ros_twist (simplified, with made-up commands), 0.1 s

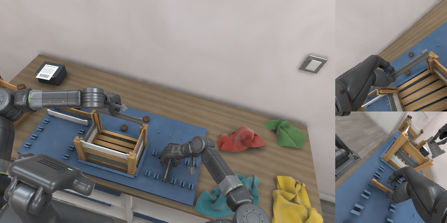R 444 -239 78, 0 0 -100, 1 100 0, 22, tips 15 29 124, 24 66 125, 7 65 126, -10 40 66, -22 39 59. L 538 45 215, 1 0 -100, -100 4 -1, 1, tips 15 -40 125, 23 -56 126, 7 -56 126, -10 -43 56, -22 -41 51. Base. Camera -29 -242 1003, 64 7 -77, 24 -96 11

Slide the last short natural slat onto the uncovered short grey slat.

right_twist: {linear: {x: -0.004, y: 0.002, z: -0.075}, angular: {x: 0.00, y: 0.00, z: 0.00}}
right_gripper: {position: 0.012}
right_thumb: {thumb_x: 0.000, thumb_y: 0.000, thumb_z: 0.000}
right_index: {index_x: 0.000, index_y: 0.000, index_z: 0.000}
right_middle: {middle_x: 0.000, middle_y: 0.000, middle_z: 0.000}
right_ring: {ring_x: 0.000, ring_y: 0.000, ring_z: 0.000}
right_little: {little_x: 0.000, little_y: 0.000, little_z: 0.000}
left_twist: {linear: {x: -0.002, y: 0.000, z: -0.017}, angular: {x: 0.00, y: -0.04, z: 0.04}}
left_gripper: {position: 0.000}
left_thumb: {thumb_x: 0.000, thumb_y: 0.000, thumb_z: 0.000}
left_index: {index_x: 0.000, index_y: 0.000, index_z: 0.000}
left_middle: {middle_x: 0.000, middle_y: 0.000, middle_z: 0.000}
left_ring: {ring_x: 0.000, ring_y: 0.000, ring_z: 0.000}
left_little: {little_x: 0.000, little_y: 0.000, little_z: 0.000}
cmd_vel: {linear: {x: 0.000, y: 0.000}, angular: {z: 0.00}}
